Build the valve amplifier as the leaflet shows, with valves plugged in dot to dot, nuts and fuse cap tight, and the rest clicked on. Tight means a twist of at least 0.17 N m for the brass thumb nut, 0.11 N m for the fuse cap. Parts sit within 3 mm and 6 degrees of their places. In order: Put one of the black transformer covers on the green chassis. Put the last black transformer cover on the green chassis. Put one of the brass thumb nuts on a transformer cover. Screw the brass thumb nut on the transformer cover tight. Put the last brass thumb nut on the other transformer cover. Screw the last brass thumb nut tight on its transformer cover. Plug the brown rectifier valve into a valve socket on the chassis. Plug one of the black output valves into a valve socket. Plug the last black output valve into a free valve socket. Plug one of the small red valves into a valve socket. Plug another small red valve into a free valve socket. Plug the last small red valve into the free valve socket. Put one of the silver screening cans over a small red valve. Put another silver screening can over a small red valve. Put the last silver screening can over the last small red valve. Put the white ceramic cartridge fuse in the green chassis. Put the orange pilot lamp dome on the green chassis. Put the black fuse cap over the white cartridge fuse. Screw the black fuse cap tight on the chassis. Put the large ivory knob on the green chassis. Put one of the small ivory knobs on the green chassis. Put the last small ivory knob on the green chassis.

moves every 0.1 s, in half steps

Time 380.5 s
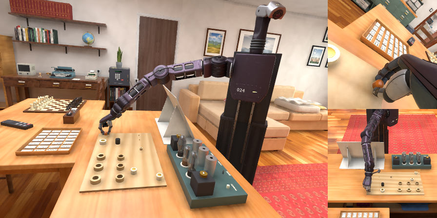C517 R427612477501600500400501498012t512526604i521550606m506550605r492534552l483533548e503526499

R520482501t502512497r500500498l500500498
R520474501r500500498
R521468502i498493497r500500498l500501498
R523458501501500501500m499495498r500501498
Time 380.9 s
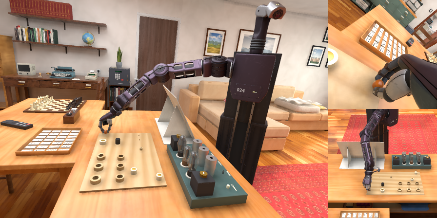C517 R427608477501600500400501498012t513526604i520550606m506550605r492533550l482533545e503524502

R524446496
R534438487500494500500
R555434473500484500500
R573442458500476500500r500501499l500501499
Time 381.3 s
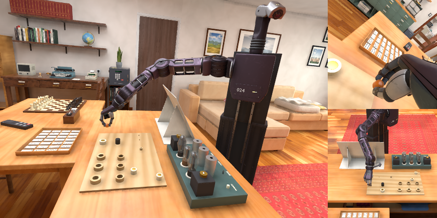C517 R431597474499600500400499493011t513526604i520550605m505550605r492534548l482534544e504516512

R588460445500474500500
R595478438501474499500
R598486432501474499500
R597488433500476497500m500496498r499501499
